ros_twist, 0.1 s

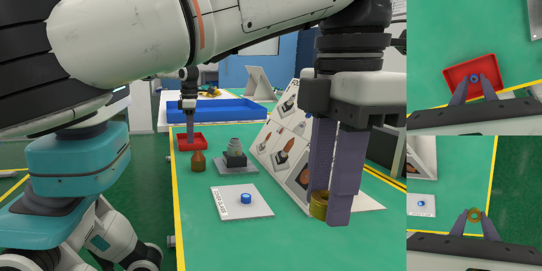R 517 -370 957, 0 0 -100, 7 -100 0, 39. L 308 325 824, 0 0 -100, 0 -100 0, 36. Base. Camera 361 -658 1139, 0 96 -29, 100 0 -1

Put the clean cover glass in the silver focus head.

right_twist: {linear: {x: 0.000, y: 0.000, z: 0.000}, angular: {x: 0.00, y: 0.00, z: 0.00}}
right_gripper: {position: 0.025}
left_twist: {linear: {x: 0.000, y: -0.001, z: 0.058}, angular: {x: 0.00, y: 0.00, z: 0.00}}
left_gripper: {position: 0.036}
cmd_vel: {linear: {x: 0.000, y: 0.000}, angular: {z: 0.00}}
